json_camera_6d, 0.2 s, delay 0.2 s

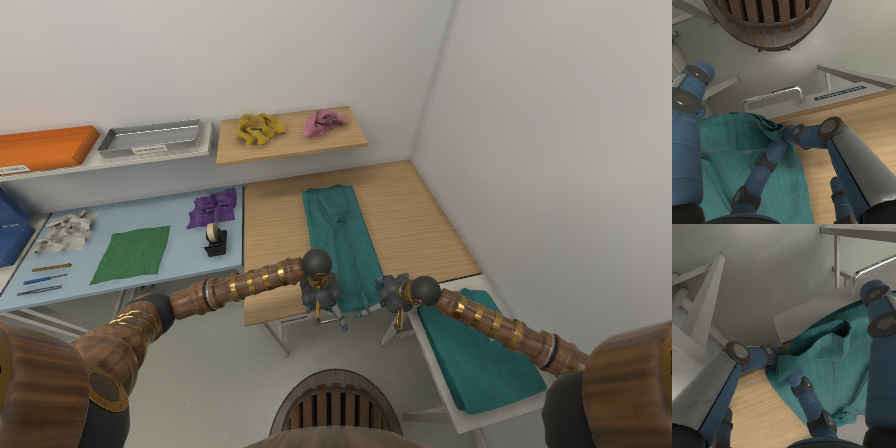R 175 267 940, -25 30 92, -56 -82 12, 5, tips 0 -15 178, 122 0 174, 0 9 174, -127 0 172. L -50 278 879, 0 61 79, -74 53 -41, 0, tips 0 11 174, 116 0 177, 0 -8 172, -116 0 177. Base. Head 0 52. Camera 1699, 0 -61 -79
{"right": {"position": [0.175, 0.267, 0.940], "rotation": [-0.793, 0.485, -0.368, -0.557, -0.823, 0.116], "gripper": 0.005, "thumb": [0.000, -0.015, 0.178], "index": [0.122, 0.000, 0.174], "middle": [0.000, 0.009, 0.174], "ring": [-0.127, 0.000, 0.172]}, "left": {"position": [-0.050, 0.278, 0.879], "rotation": [0.673, 0.585, -0.453, -0.740, 0.532, -0.412], "gripper": 0.000, "thumb": [0.000, 0.011, 0.174], "index": [0.116, 0.000, 0.177], "middle": [0.000, -0.008, 0.172], "ring": [-0.116, 0.000, 0.177]}, "base": [0.000, 0.000, 0.000], "head": [-0.001, 0.909]}

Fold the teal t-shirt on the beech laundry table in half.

{"right": {"position": [0.175, 0.267, 0.941], "rotation": [-0.793, 0.483, -0.371, -0.565, -0.811, 0.151], "gripper": 0.001, "thumb": [0.000, -0.007, 0.174], "index": [0.139, 0.000, 0.164], "middle": [0.000, 0.009, 0.173], "ring": [-0.140, 0.000, 0.163]}, "left": {"position": [-0.050, 0.278, 0.879], "rotation": [0.673, 0.585, -0.453, -0.740, 0.532, -0.413], "gripper": 0.000, "thumb": [0.000, -0.006, 0.162], "index": [0.116, 0.000, 0.177], "middle": [0.000, 0.016, 0.154], "ring": [-0.116, 0.000, 0.176]}, "base": [0.000, 0.000, 0.000], "head": [0.000, 0.909]}
